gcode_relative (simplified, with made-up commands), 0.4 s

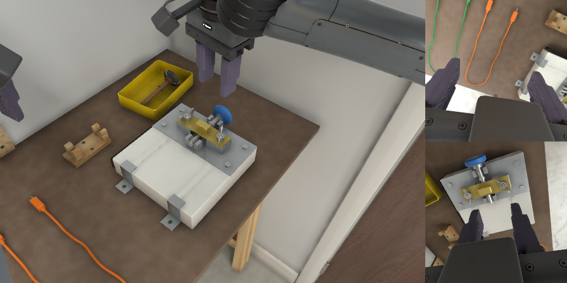R 453 -234 1053, 1 0 -100, -99 12 -1, 40. L 548 89 1122, 10 2 -99, 21 -98 0, 94. Camera 188 128 1412, 39 -53 -75, -79 -62 2

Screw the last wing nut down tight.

T1 G91 G1 X-1.2 Y0.4 Z1.3
T2 G91 G1 X0.0 Y-0.1 Z0.0
